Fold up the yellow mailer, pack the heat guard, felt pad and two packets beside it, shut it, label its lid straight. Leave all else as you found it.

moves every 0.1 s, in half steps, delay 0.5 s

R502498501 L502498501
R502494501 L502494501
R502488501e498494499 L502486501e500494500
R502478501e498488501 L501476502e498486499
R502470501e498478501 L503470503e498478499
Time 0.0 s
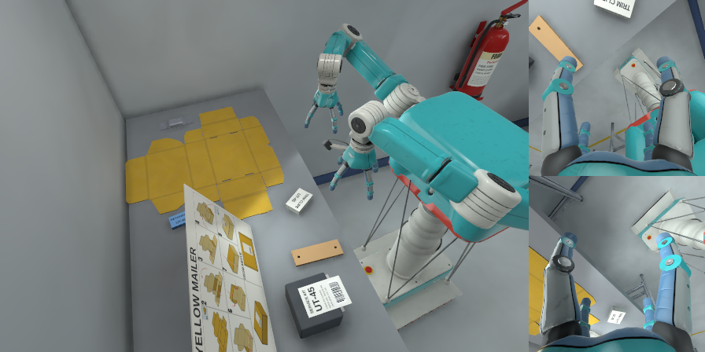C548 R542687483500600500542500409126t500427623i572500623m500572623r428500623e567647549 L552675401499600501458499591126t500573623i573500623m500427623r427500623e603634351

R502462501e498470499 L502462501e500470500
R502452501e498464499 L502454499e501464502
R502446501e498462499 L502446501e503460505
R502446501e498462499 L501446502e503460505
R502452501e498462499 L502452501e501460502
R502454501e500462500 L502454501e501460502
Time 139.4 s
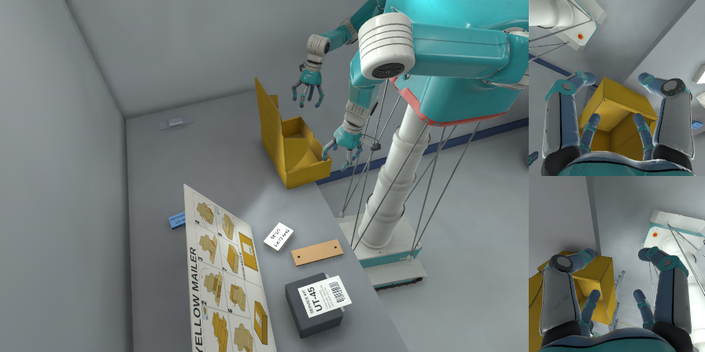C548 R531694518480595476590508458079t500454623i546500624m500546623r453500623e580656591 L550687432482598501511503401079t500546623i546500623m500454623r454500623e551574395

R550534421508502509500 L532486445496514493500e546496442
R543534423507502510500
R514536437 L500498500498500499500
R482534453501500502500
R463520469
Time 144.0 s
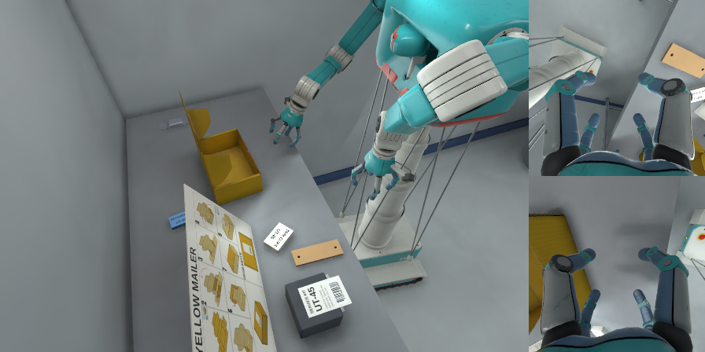C548 R506703482459591490579530446079t500454623i546500624m500546623r454500623e563664550 L566681401494600498483497401079t500546623i546500623m500454623r454500623e570570358

R586468564505500481500e530496554
R583470559503500482500e508478567
R576474555504500485500e492466571
R550482537503500488500e488470549
R524490517502500492500e488482526
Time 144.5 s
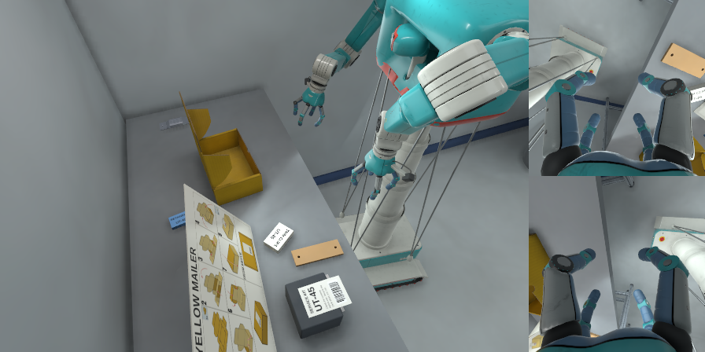C548 R530695499475597494583519447079t500454623i546500624m500546623r454500623e573667564 L566681401494600498483497401079t500546623i546500623m500454623r454500623e569570358

R509496505e491492508
hold
hold
hold
B501500503
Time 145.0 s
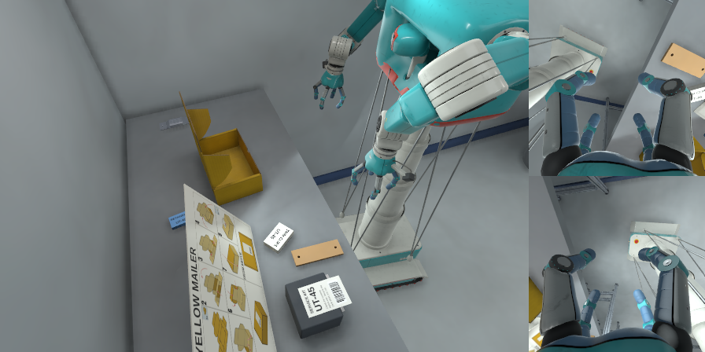C548 R550689514488599497585509447079t500454623i546500624m500546623r454500623e576662579 L566681401494600498483497401079t500546623i546500623m500454623r454500623e569570358

B505500510
B510500523
R499498498 B515501536
B520502546
R499498498 L501500498 B525503554
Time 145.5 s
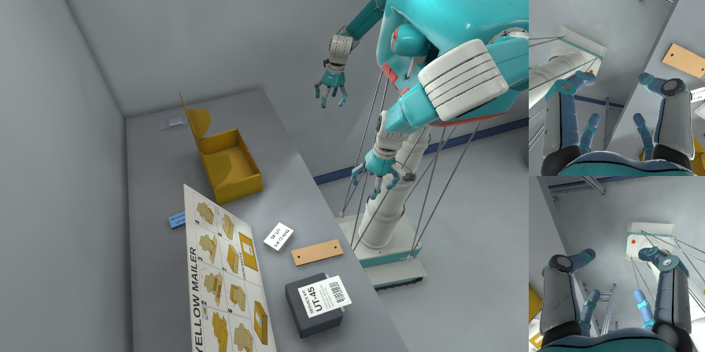C548 R551688515490599498585508447079t500454623i546500624m500546623r454500623e575661581 L566681401494600498483497401079t500546623i546500623m500454623r454500623e570570358

B529504559
L501498498 B532505564
B535507564
B536508562
B536510560
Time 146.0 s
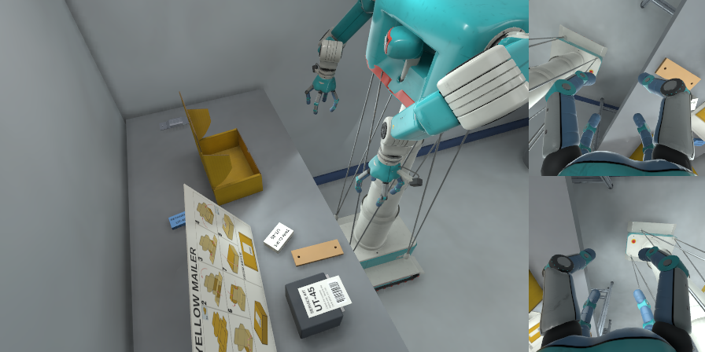C548 R539688504490599497590508458079t500454623i546500624m500546623r454500623e559661574 L568681393494600497495497400079t500546623i546500623m500454623r454500623e575570353

B536512558
B535513554
B534515549
R502498501 B532516544
B529518536
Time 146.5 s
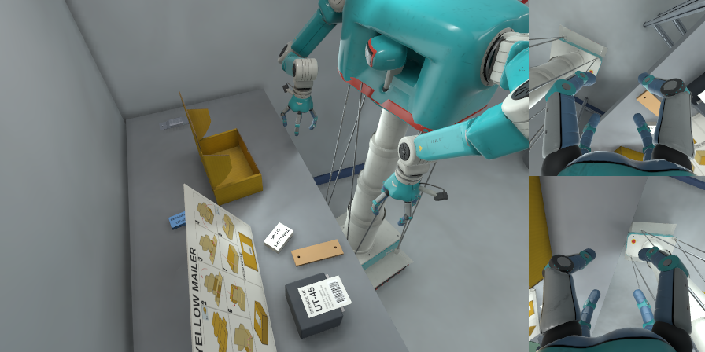C548 R516688475491599494599508486079t500454623i546500624m500546623r454500623e516661549 L576681377496600495524497403079t500546623i546500623m500454623r454500623e594570340

B526519527
B521520517
L500498500 B516521506
B511522493
L501496504
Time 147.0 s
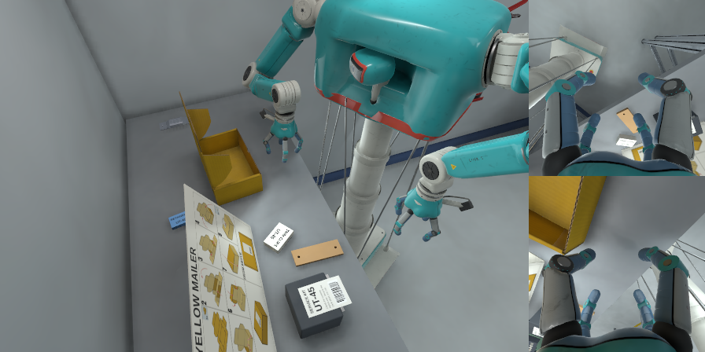C548 R502689444493599492599508512079t500454623i546500624m500546623r454500623e483661514 L586682365497600495548497413079t500546623i546500623m500454623r454500623e613570334

R502496507
hold
hold
hold
hold
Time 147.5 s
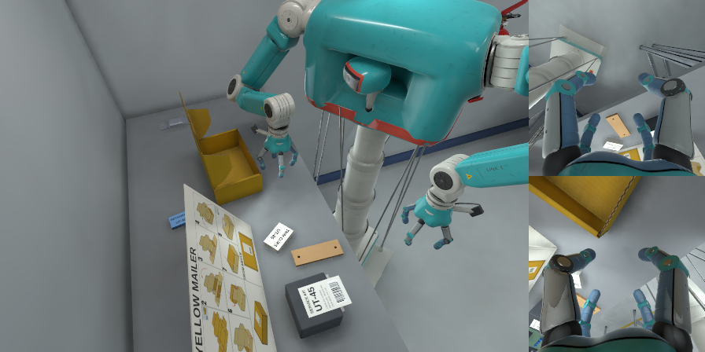C548 R498689431494599492598508520079t500454623i546500624m500546623r454500623e470661495 L588682359498600494556497417079t500546623i546500623m500454623r454500623e621570332

hold
R502498501
hold
hold
Rt500499500i502500500m500501500r498500500 B500500500
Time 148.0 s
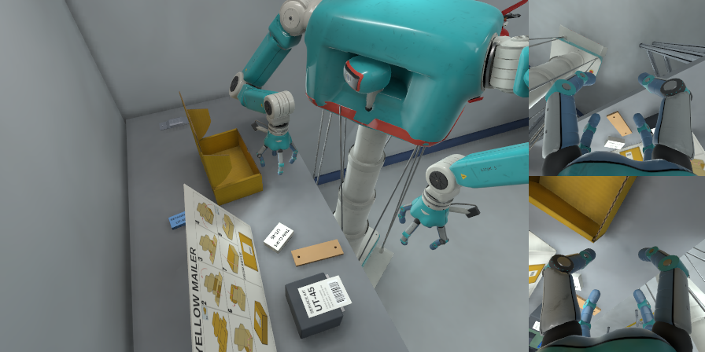C548 R498688433494599492598508518079t500454623i546500624m500546623r454500623e472661498 L586682359497600494554497416079t500546623i546500623m500454623r454500623e617570330

Rt500493501i513500500m500507501r486500500
Rt500484502i525500498m500516502r472500497
Rt500481501i540500490m500522500r463500492
Rt500484499i533500488m500519498r468500489
Rt500489498r480500490
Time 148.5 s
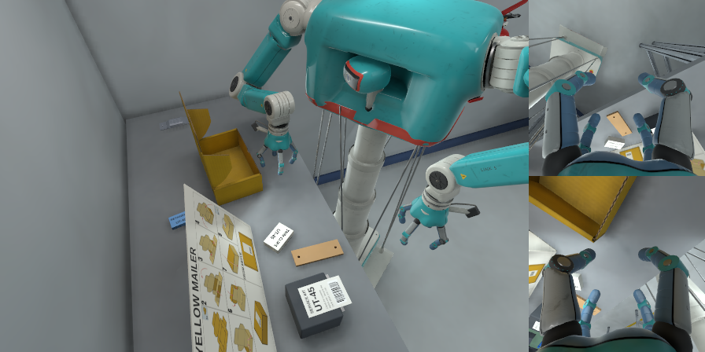C548 R498688433494599492598508518079t500454623i546500624m500546623r454500623e472661498 L586681359497600494554497416079t500546623i546500623m500454623r454500623e617570330

Ri511500492r489500492
Rr493500494
Ri505500496
R482496512500506500500t500508500m500492500e483486516
R446490537500522500500t500512500m500488500e450452550
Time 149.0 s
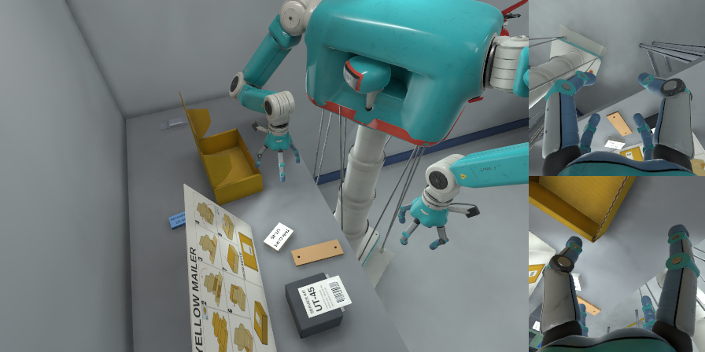C548 R498689433494599492598508518124t500432624i587500615m500570624r413500616e472661498 L586682359497600494554497416079t500546623i546500623m500454623r454500623e617570330

R415486557500534500500t500511500m500489500e429418580
R405486564500538500500t500508500m500489500e437406590
R407486563499538498500t500506500m500489500
R413486565499538498500t500505500m500489500
R420488575500536500500t500505500m500489500
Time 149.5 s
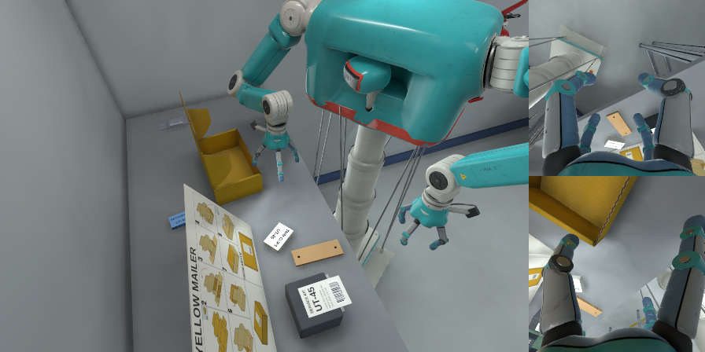C548 R495688435493599492599508514121t500433624i596500609m500568624r404500609e471660499 L586682359497600494554497416079t500546623i546500623m500454623r454500623e617570330

R437492590500532500500t500506500m500489500e523436602
R452494603500530500500t500508500m500496500e538434607
R461496607499530502500t500508500m500496500e544422600
R465496609501528502500t500508500e549416591
R465498609502528501500t500499499m500493499e558424581
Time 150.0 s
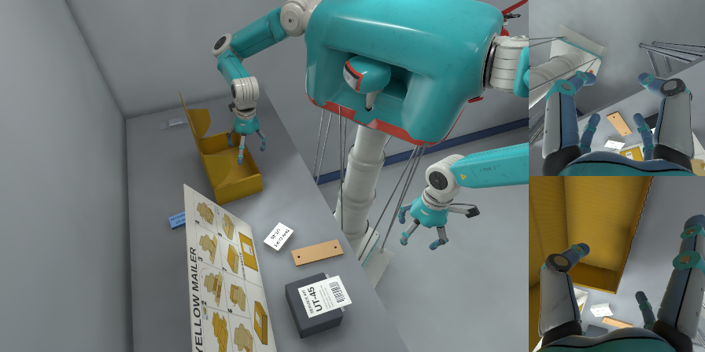C548 R471685452492600494598507479091t500445624i596500609m500550623r404500609e458638523 L586682359497600494554497416079t500546623i546500623m500454623r454500623e617570330

R464498610500528500500t500513497i497500503m500476494r503500503e570438574
R464498610500528500500t500504499i501500500m500495499r500500501e577456566
R466498611500528500500t500501500m500507501e582472557
R466496611502528501500t500496501r499500499e592506549
R462496610502528501500r497500497e596540536
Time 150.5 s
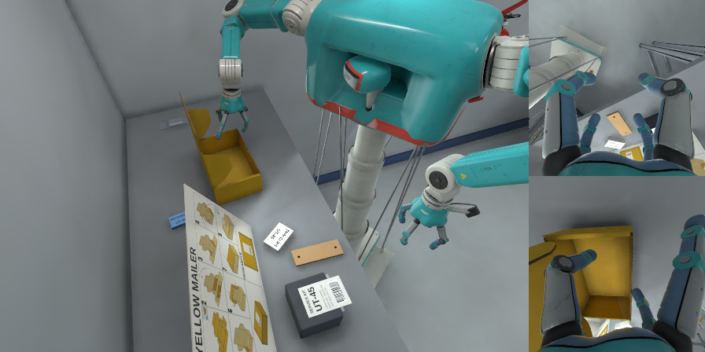C548 R459684479491600497588507453072t500456624i596500609m500542623r404500609e468618550 L586681359497600494554497416079t500546623i546500623m500454623r454500623e617570330

R461500607502528501500e590562519
R448508593500528500500m500501500r498500498e554562501
R428522563500526500500e498544487
R409532534500524500500e451532474
R398536517502522501500e430534461
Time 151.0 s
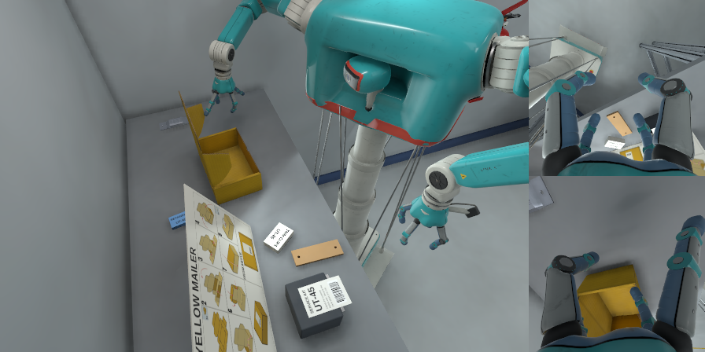C548 R449684509491600499573506432067t500459623i595500610m500539623r405500610e489609567 L586682359497600494554497416079t500546623i546500623m500454623r454500623e617570330

R396540506500520500500e424534453
R398540502500520500500e422532447
R396540501500520500500e422530438
R395540503502520501500e423532428
R399538503502520501500
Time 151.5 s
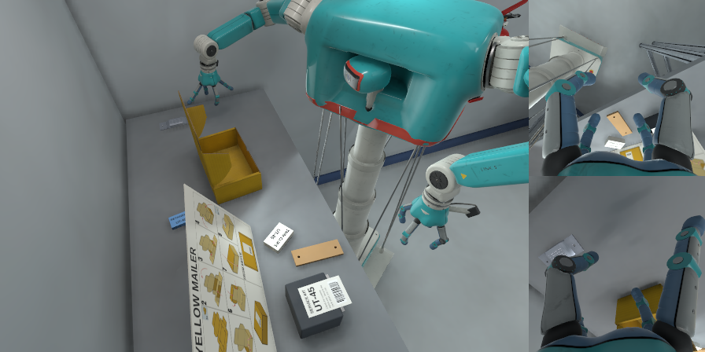C548 R431690527491600501555506417069t500459623i595500610m500541623r405500610e497622566 L586681359497600494554497416079t500546623i546500623m500454623r454500623e617570330

R404538502500518500500
R424530503499514502500
R458516503501508502500
R484506504502504501500
R497500503
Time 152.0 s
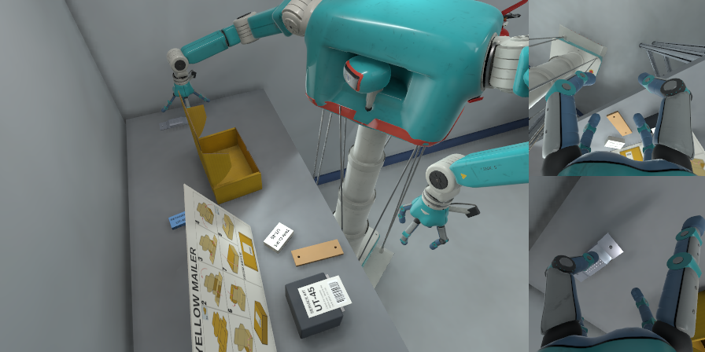C548 R402701527493600503539506408069t500459623i595500610m500541623r405500610e476631550 L586681359497600494554497416079t500546623i546500623m500454623r454500623e617570330

hold
hold
hold
R500512506499502502500
R499530510
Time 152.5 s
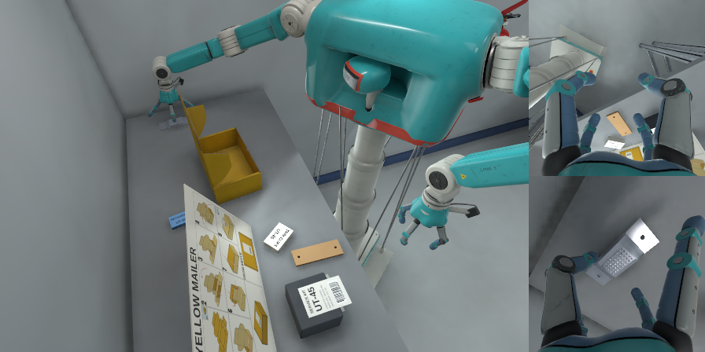C548 R388707528493600504530506405069t500459623i595500610m500541623r405500610e462634534 L586681359497600494554497416079t500546623i546500623m500454623r454500623e617570330

R498548508
R499554504
R500538500
R502516501
hold
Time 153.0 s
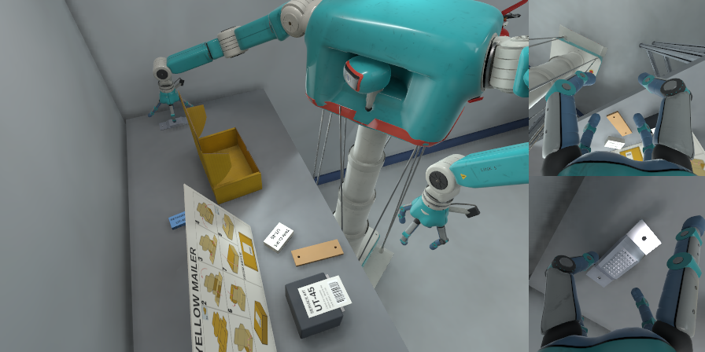C548 R388709528492600504529506405069t500459623i595500610m500541623r405500610e462635533 L586681359497600494554497416079t500546623i546500623m500454623r454500623e617570330

R501502502
hold
hold
Rm500501501
R501500502
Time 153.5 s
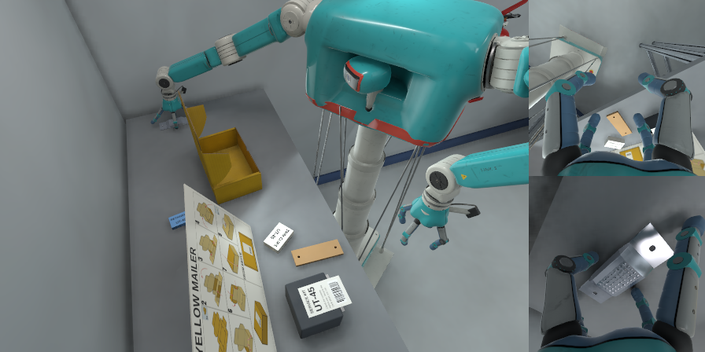C548 R388718529492600503530506405068t500459623i595500610m500541623r405500610e460638526 L587682359497600494554497416079t500546623i546500623m500454623r454500623e617570330

hold
Rm500501501
Rt500503500m500497501r499500499
Rt500512500m500489500
Rt500512500m500488500
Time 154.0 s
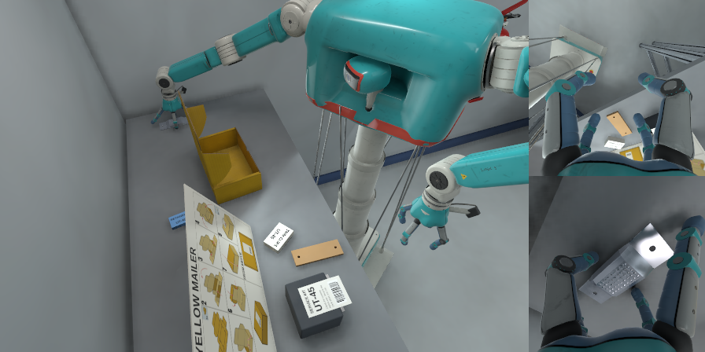C548 R388718529492600503530505405068t500459623i595500610m500541623r405500610e460638526 L587682359497600494554497416079t500546623i546500623m500454623r454500623e617570330

Rt500512500m500488500r498500498
Rt500505500m500489500
Rt500501500m500499500
Rt500508497i500500499m500489496r499500499
Rt500516493i498500502m500478491r501500501
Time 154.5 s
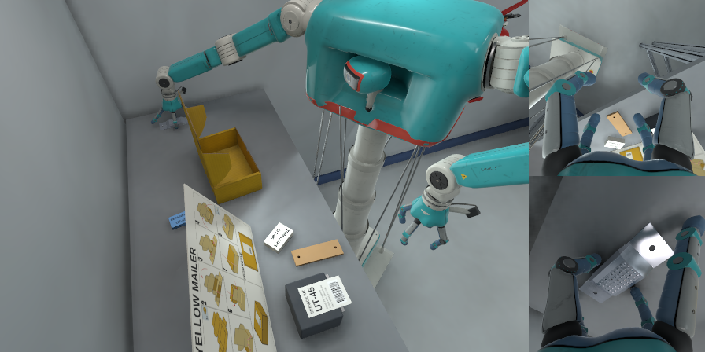C548 R388717529492600503530505405057t500466623i595500610m500537623r406500610e460638526 L587682359497600494554497416079t500546623i546500623m500454623r454500623e617570330

Rt500521490i495500504m500471486r504500503
Ri495500504r506500504
Ri495500504m500471486r506500504
R502498501i495500504m500471487r506500504
Rr506500504
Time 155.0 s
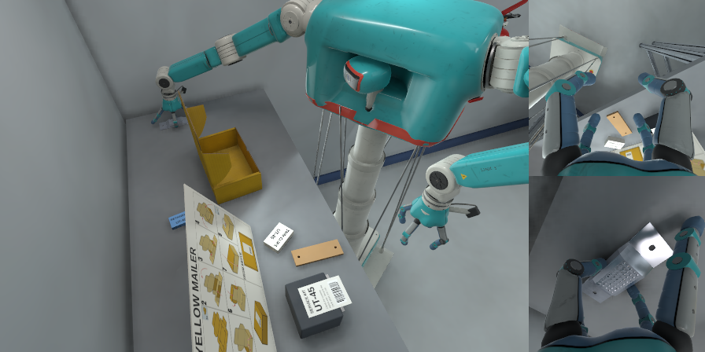C548 R388718529492600503530505405044t500472623i594500611m500530623r406500611e460638526 L586681359497600494554497416079t500546623i546500623m500454623r454500623e617570330

hold
Rr506500503
hold
Rr504500502
R501496502r504500502
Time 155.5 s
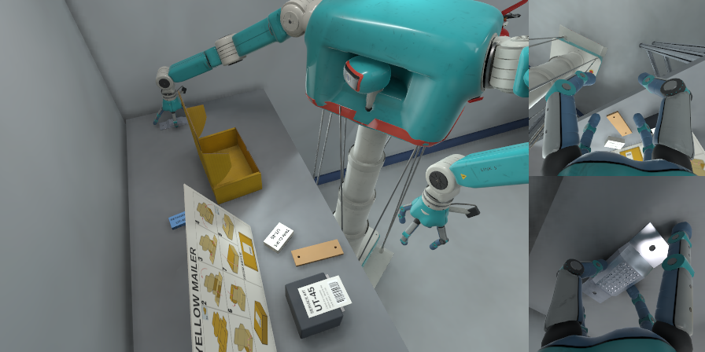C548 R388718529492600504530506405042t500474622i587500616m500529622r414500617e460638526 L586681359497600494554497416079t500546623i546500623m500454623r454500623e617570330

R504472501500504500500
R509446498500508500500
R531442494498526501500
R555454491495546503500
R568462488493560502500
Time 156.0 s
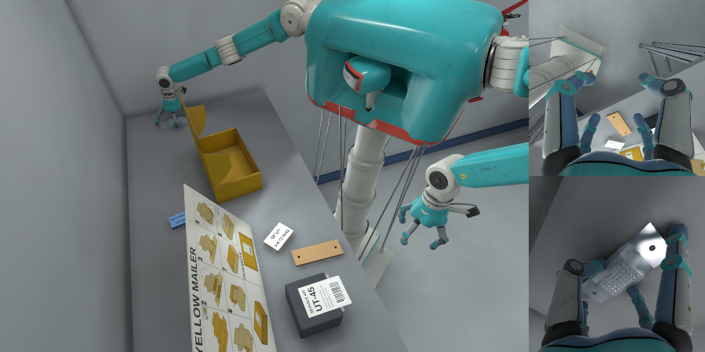C548 R388718529492600504530506405042t500474622i585500617m500529622r422500621e460638526 L586681359497600494554497416079t500546623i546500623m500454623r454500623e617570330

R573466485493566502500
R575468484491566502500
R575468484491566502500
R575468484492566500500
R575468484494566500500e560522521
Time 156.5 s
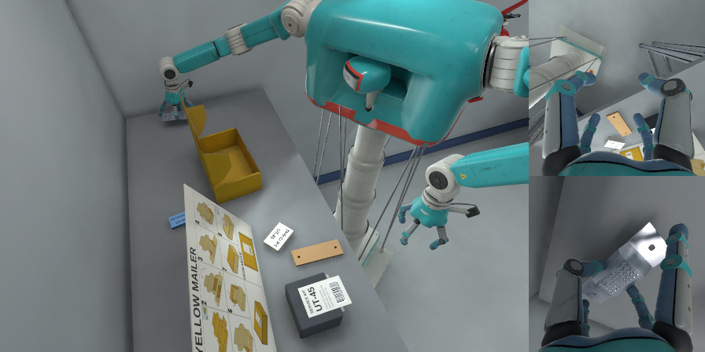C548 R396707527491600504505505400042t500474622i585500617m500529622r424500622e468636539 L586681359497600494554497416079t500546623i546500623m500454623r454500623e617570330

R575468484493566502500
R576468482493566502500
R580470473493564502500
R582474461493556502500
R581480442496538501500
